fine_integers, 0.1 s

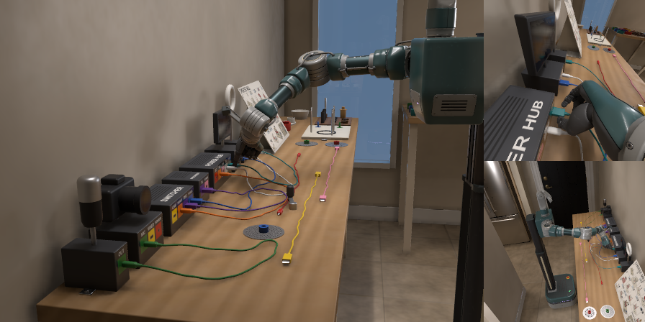R 636 -196 58, 47 -16 -87, -24 -97 5, 11, tips 12 30 123, 15 66 125, 6 45 63, -10 42 57, -22 41 51. Base. Camera 377 1474 454, 14 -96 -23, -99 -14 -2
63626,-19567,5839,29138,-3406,7623,1091,1196,2959,12339,1525,6617,12535,637,4483,6344,-1013,4230,5659,-2199,4109,5144,0,0,0

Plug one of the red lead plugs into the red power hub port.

61923,-19954,6970,28990,-3969,7548,1320,1424,2693,12448,1527,6712,12545,637,4274,7011,-1015,4090,6154,-2146,4010,5561,-8,0,0
